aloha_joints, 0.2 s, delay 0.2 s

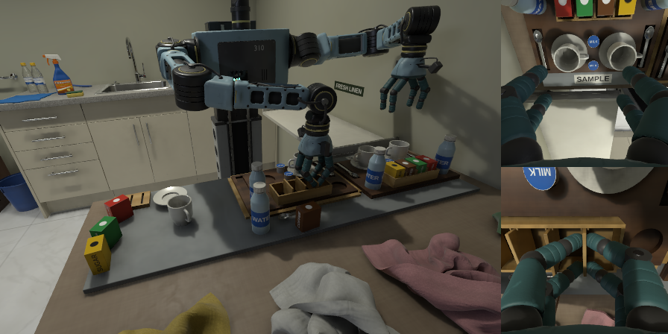R joints 79 0 -93 75 79 -85 -15, 450 76 64, 2 -1 -100, 0 100 -1, 0, tips 18 -8 130, 19 8 130, -19 8 130, -19 -7 130. L joints 123 87 -111 115 -84 100 -65, 390 398 222, 0 0 -100, -5 -100 0, 79, tips 19 48 131, 19 -47 132, -19 -48 131, -19 48 131. Torso joints 685. Base. Camera 984 -259 420, -86 25 -45, 30 95 -4
[2.153, 1.524, -1.940, 2.000, -1.464, 1.750, -1.137, 0.71, 0.019, 0.048, 0.131, 0.019, -0.047, 0.132, -0.019, -0.048, 0.131, -0.019, 0.048, 0.131, 1.381, 0.003, -1.619, 1.302, 1.377, -1.475, -0.259, 0.00, 0.018, -0.008, 0.130, 0.019, 0.008, 0.130, -0.019, 0.008, 0.130, -0.019, -0.007, 0.130, 0.685, 0.000, 0.000, 0.000]

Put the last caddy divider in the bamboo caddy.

[2.153, 1.524, -1.940, 2.000, -1.464, 1.750, -1.137, 0.71, 0.019, 0.048, 0.132, 0.019, -0.047, 0.131, -0.019, -0.048, 0.131, -0.019, 0.048, 0.131, 1.380, 0.004, -1.620, 1.303, 1.376, -1.473, -0.259, 0.08, 0.018, -0.012, 0.130, 0.019, 0.013, 0.130, -0.019, 0.013, 0.130, -0.019, -0.012, 0.131, 0.685, 0.000, 0.000, 0.000]
